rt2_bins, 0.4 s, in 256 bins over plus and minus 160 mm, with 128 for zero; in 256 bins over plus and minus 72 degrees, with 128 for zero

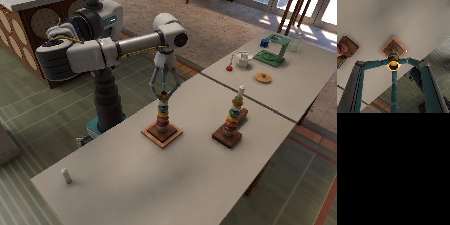R 496 -127 240, 0 0 -100, -100 -8 0, 25, tips 0 -19 198, 16 9 199, -15 11 199. Base. Camera 912 -789 864, -37 63 -68, 84 54 5

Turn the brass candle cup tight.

0 128 128 128 128 128 67 241 128 128 128 127 129 129 127 127 128 128 128 128
